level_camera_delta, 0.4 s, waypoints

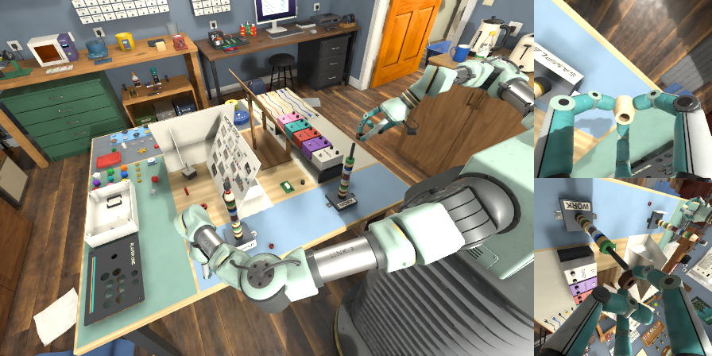R 312 517 724, -65 76 0, -76 -65 0, 34, tips 0 28 102, 24 10 149, -19 10 148. L -228 776 395, 0 100 0, 9 0 -100, 26, tips 0 23 132, 18 -10 132, -17 -10 132. Base. Camera 857, -4 70 71, 100 5 0

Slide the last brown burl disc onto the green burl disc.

R482503495500500500485t500500500i493499498m509499497 L500500500500500500485t500496498i494503496m505503497 B500500500
